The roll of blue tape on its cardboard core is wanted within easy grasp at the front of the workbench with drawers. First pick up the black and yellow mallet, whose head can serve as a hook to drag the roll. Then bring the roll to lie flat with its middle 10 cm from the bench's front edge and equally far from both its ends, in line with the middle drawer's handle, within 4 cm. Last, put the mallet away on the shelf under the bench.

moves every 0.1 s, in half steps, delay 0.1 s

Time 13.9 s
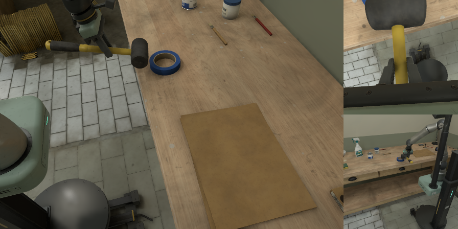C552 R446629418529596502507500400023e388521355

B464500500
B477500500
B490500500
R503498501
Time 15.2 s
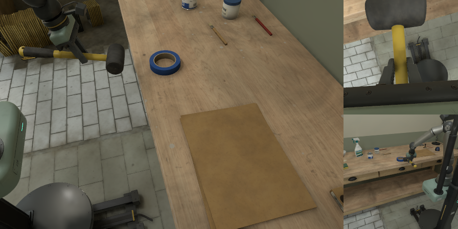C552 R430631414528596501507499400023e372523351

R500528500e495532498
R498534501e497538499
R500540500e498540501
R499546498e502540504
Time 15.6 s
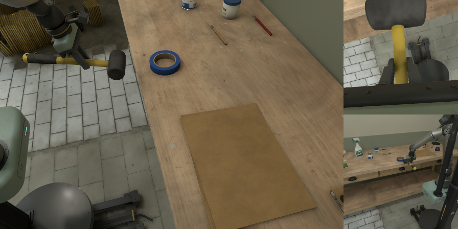C552 R430639414529596502507500400023e372530351

R498544501e501538502
R502538499e500538500
R502534499e497538499
R500534500e496538500
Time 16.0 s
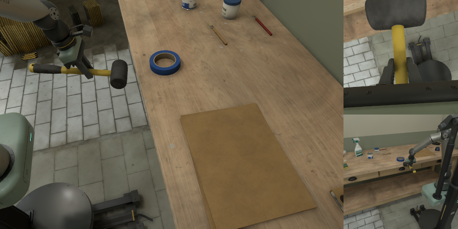C552 R430649414529596501507499400023e373539352

R498532501e495538498
R499534498e496538497
R501534497e496538497
R500536500e497538499
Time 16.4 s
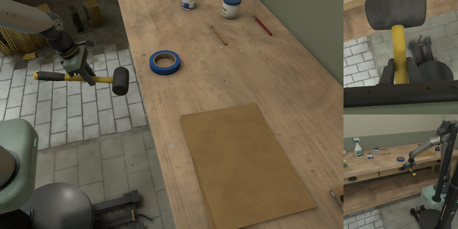C552 R430657413529596501507499400023e373548351

R498534501e496538500
R500534500e496538500
R500532500e496538500
R500534500e497538499
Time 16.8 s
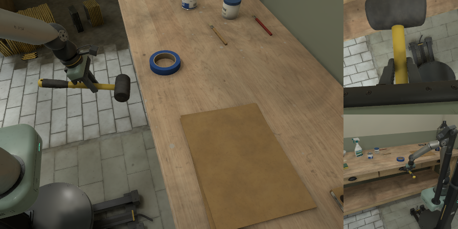C552 R430666414529596501507499400023e373556351

R500534500e497538499
R502534499e497538499
R500534500e497538499
R500534500e497538499
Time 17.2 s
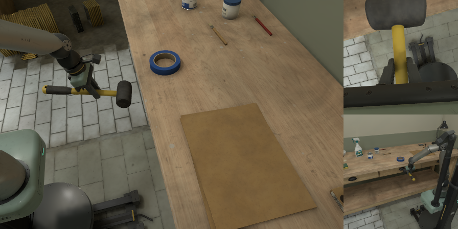C552 R430674414529596501507499400023e373565351

R500536500e496538500
R500536500e496538500
R500534500e496538497
R500536500e497538499
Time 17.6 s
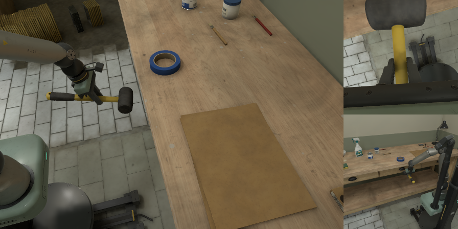C552 R430683414529596502507499400023e373574352

R500538500e497538499
R500536500e497538499
R501534497e496538497
R500532500e495538498
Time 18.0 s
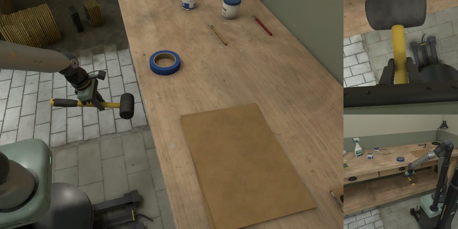C552 R430692414529596501507499400023e373582352

R500536500e496538500
R500534500e497538499
R499536498e497538499
R500534500e495538498
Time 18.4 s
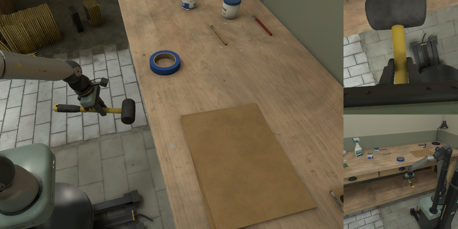C552 R430701414528596501507499400023e373591351

R500536500e497540499
R500536500e497540499
R500536500e497540499
R500536500e497540499
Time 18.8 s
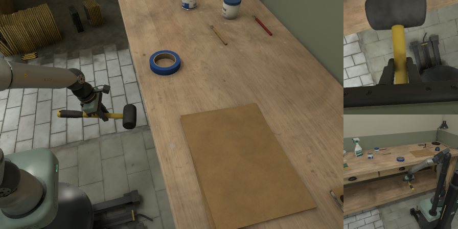C552 R430709413529596501507499400023e373600351

R500536500e496538500
R500534500e496538500
R500534500e497538499
R500534500e497538499
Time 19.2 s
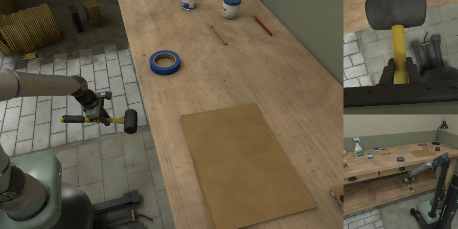C552 R430718414529596501507499400023e373608351

R500534500e495538498
R500528500e492538497
R500522500e490536494
R500518500e494528497
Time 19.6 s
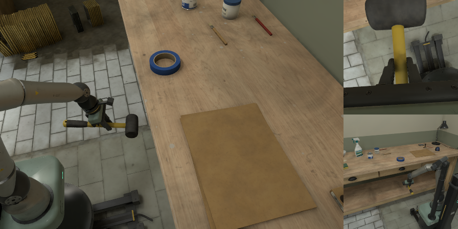C552 R430726414528596501507499400023e372617351

R502512499e498516501
R500504500e498506501
Re498502501
hold
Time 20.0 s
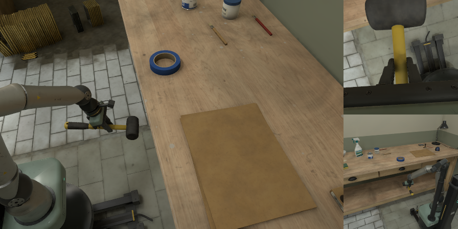C552 R430729414529596502507500400023e372621351

hold
R512510501501500497500
R526524502
R543540505502500495500
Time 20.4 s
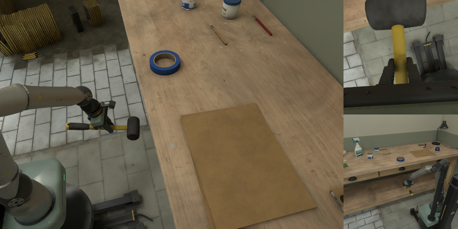C552 R431731414529596502507500400023e373621351

R559550505501500493500
R569560507501500493500
R577564505501500493500
R582562507501500493500
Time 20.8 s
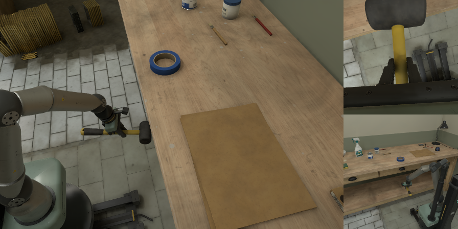C552 R445744415532595502507500400023e386626358

R586560505501500493500
R586556505501500493500
R589554506501500493500
R590552505500500491500
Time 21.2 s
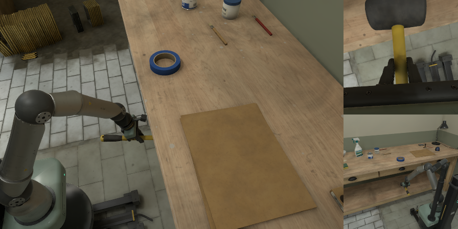C552 R464758417535594502507500400023e402635367

R592552504502500490500
R593550506502500490500
R592548504
R594546503501500493500
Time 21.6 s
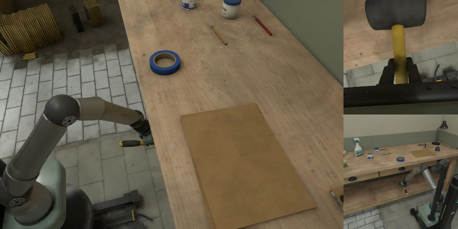C552 R484770418539592503507500400023e415648373

R597544504502502490500
R597544504502500490500
R597544504500500491500
R597544504500500491500
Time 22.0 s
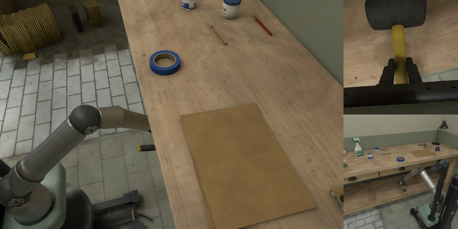C552 R505781418543590503507500400023e428663376

R595544505502500490500
R596544502
R595544505501500493500e545604488
R592548504502500490500e537610492
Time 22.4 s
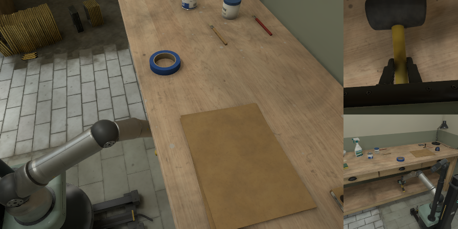C552 R526792419546589503507500400023e439683375

R583548504502500490500e524612499
R566542502e514604506
R550536501
R533528503
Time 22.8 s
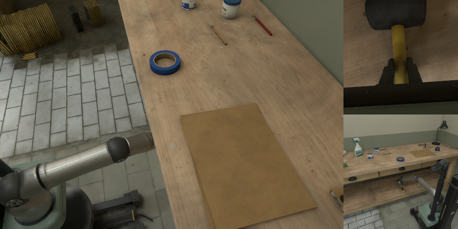C552 R542804419549587503507500400023e446708374

R522522502
R514512502
R507510501500500496500
R504504500
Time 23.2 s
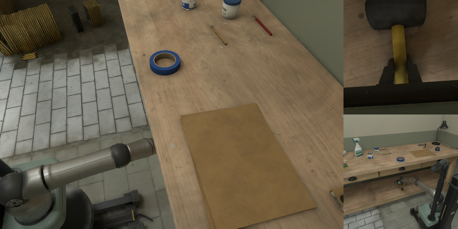C552 R546809419549587503507500400023e445722375

hold
hold
hold
hold
R503498501
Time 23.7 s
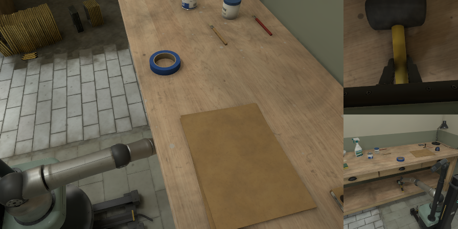C552 R546809420550586503507500400023e445723376

R505500502
hold
hold
hold
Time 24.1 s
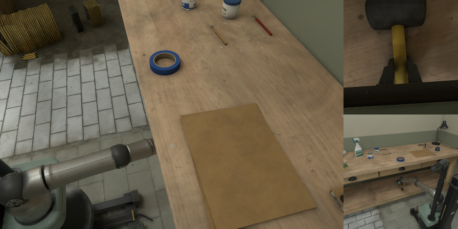C552 R547809420550586503507500400023e444725376

R501502502501500502540
R501502502501500502540
R501502502500500500540
R500500500500500500523
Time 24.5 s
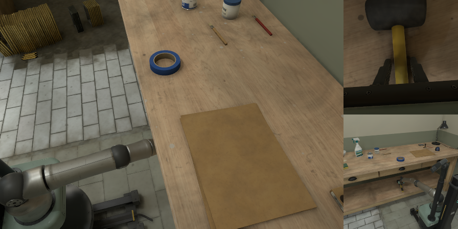C552 R547809420550587503507500400053e444726376

hold
hold
R498492501
R496474500
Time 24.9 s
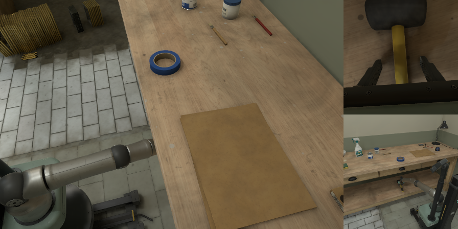C552 R547809420550587503507500400076e444726376

R483456498500498504500
R460444492500498509500
R436444486499500512500
R417454482499500512500
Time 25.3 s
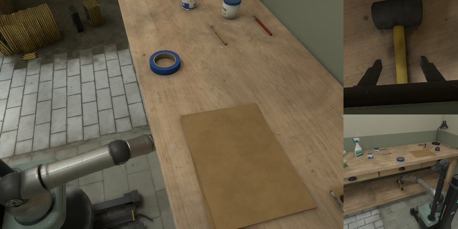C552 R543801419547588504507500400076e446709373

R408466478498500514500
R409474477498500514500e483412475
R425482480499500512500
R447488489500500509500
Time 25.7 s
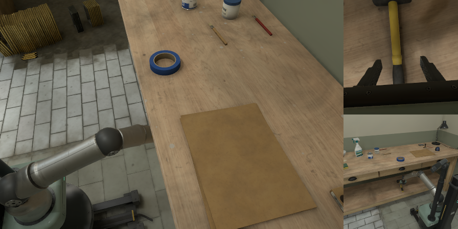C552 R523792415539592503507500400076e443684369

R470492495
R487498497499500503500
hold
hold
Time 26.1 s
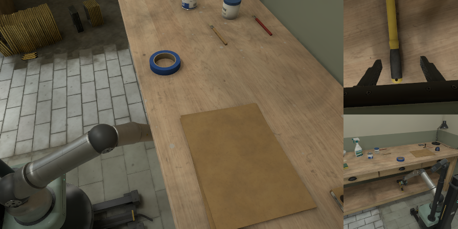C552 R516790413536593503507501400076e440678367

hold
hold
hold
hold
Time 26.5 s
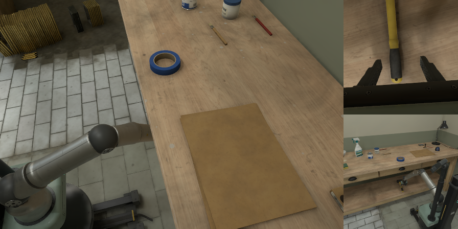C552 R516790413536593503507501400076e441678367

hold
hold
hold
hold
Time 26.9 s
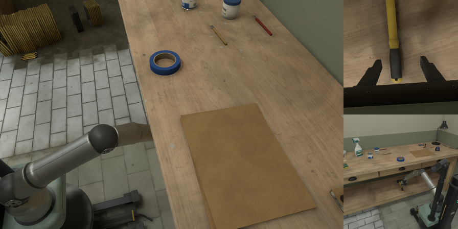C552 R516790413536593503507501400076e441678367

done
